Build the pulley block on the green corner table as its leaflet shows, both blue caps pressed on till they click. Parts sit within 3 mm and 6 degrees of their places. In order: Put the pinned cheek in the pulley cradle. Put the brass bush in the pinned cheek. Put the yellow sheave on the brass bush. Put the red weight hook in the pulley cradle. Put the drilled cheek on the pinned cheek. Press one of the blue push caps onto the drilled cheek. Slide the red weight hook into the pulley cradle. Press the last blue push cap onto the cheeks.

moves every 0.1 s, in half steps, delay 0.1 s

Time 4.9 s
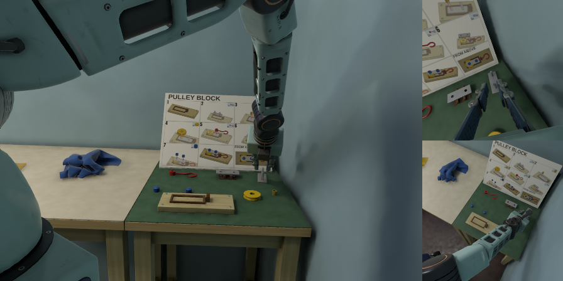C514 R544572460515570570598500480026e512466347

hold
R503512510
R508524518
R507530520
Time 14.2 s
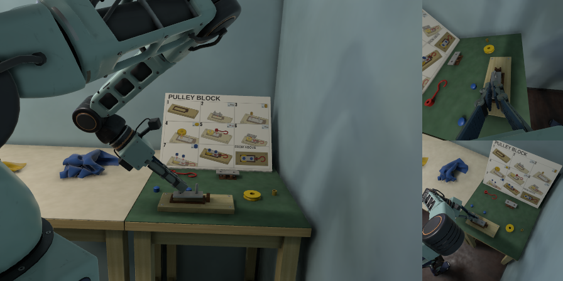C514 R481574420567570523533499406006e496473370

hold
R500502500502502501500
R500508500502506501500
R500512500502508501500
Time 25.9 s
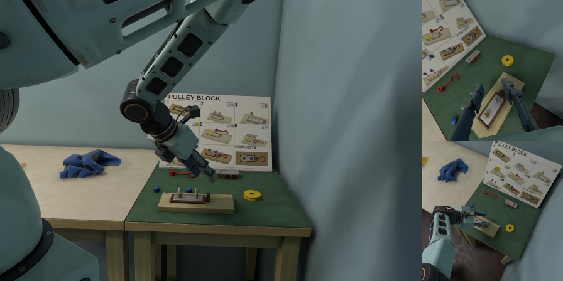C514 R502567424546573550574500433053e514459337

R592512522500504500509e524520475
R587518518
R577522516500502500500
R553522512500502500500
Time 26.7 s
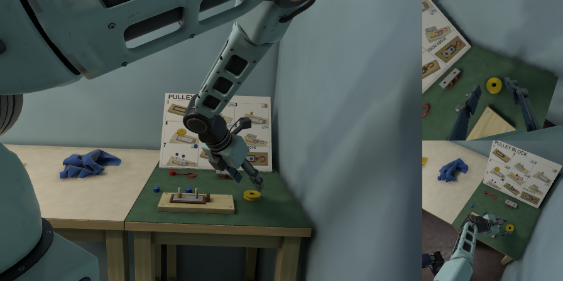C514 R528574430547574548572500431066e519466333

R503502499500502500500
R500500500
hold
hold
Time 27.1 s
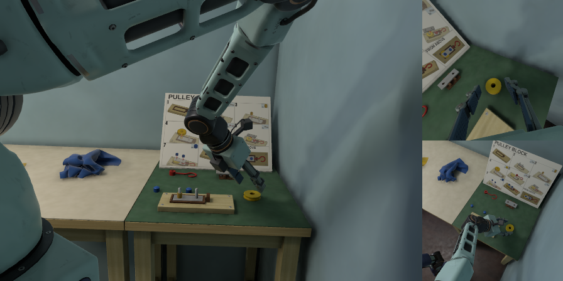C514 R529575430547574548571500430066e519467333

hold
R506512507
R510522512
R511528515e512532509
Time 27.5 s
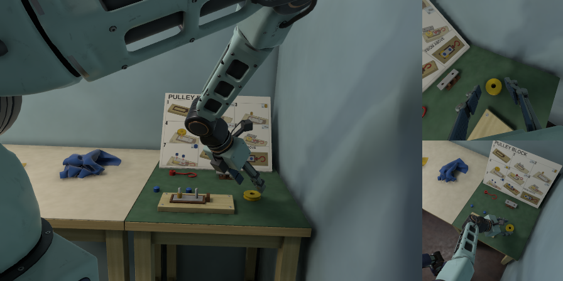C514 R530577432547574548571500430066e520469335

R512526513e512532507
R511526511e508526507
R507522509e506522507
R503514503e503512503
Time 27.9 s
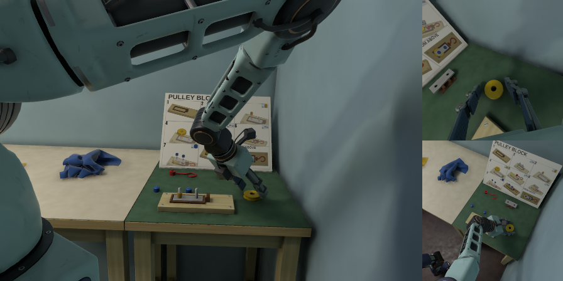C514 R532583434547574548571500430066e522475337

Re499500502
hold
R498498499502500501476
R500500500
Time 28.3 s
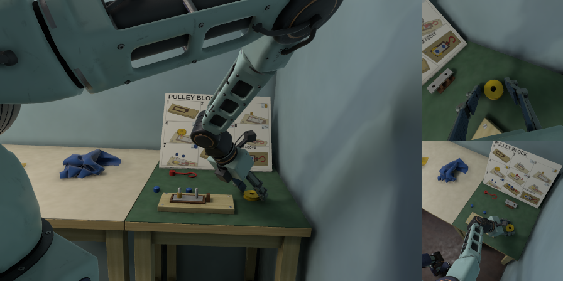C514 R532583434547574548571500430066e522475337

hold
hold
hold
hold
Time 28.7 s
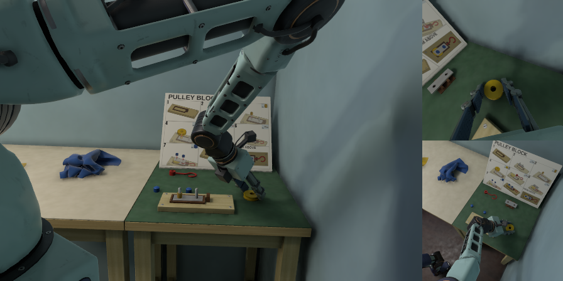C514 R532583434547573549571500430048e522475337

R500500500500500500492
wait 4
R500478500
R496452499
R483430494
R464424488e475436482
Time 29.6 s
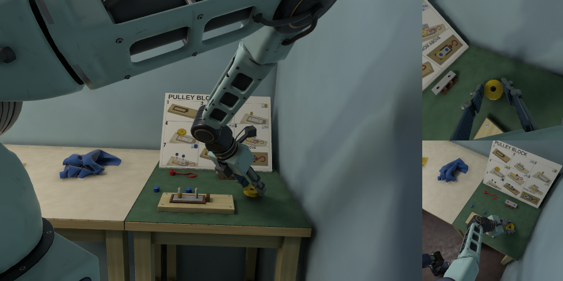C514 R531574434547573549571501430048e519467335

R434442481e476450491
R411470475e477468509
R399490472e478482524
R395500471498502499500e478490535
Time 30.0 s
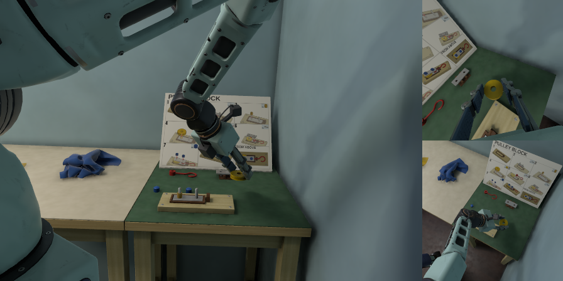C514 R513565429547573549571501430048e514459335

R395502471e478498541
R397502472e477500545
R406504473e473502548
R417506477e473506548
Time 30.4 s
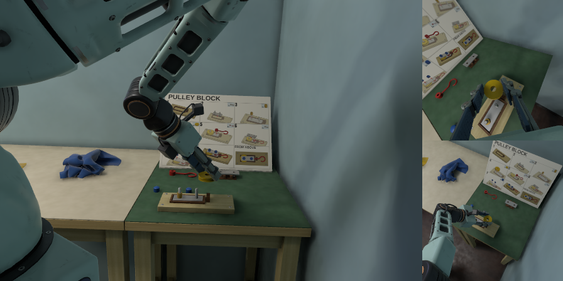C514 R491566422548573548571500429048e509458344

R438510483e481512540
R459512489e486516531
R479512494
R491510496
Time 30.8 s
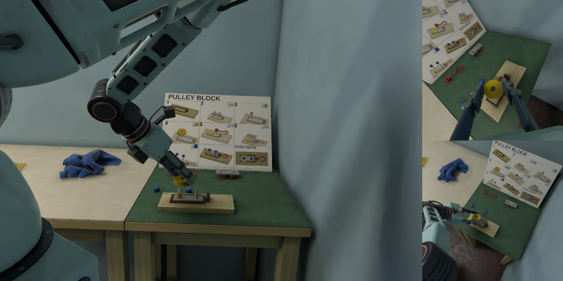C514 R481568420548574548571500429048e506461351

R496506499
hold
hold
hold
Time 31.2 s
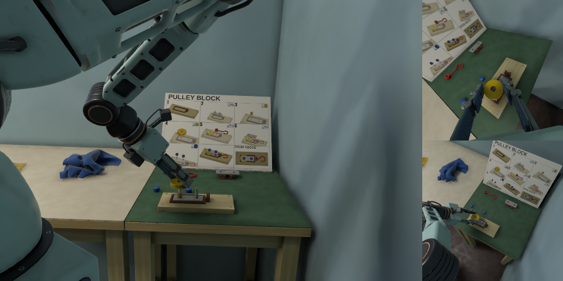C514 R480569419548574548571500429048e506461352

R500502500
R499506502501502498500
R499510502503502497500
R497512501
R498510499
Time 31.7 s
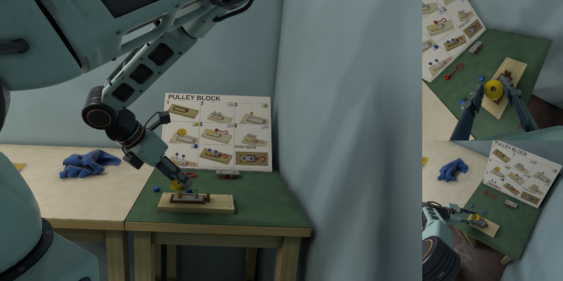C514 R480571420549572548570500429048e505463354

R500510500
R500512500
R500512500
R500510500
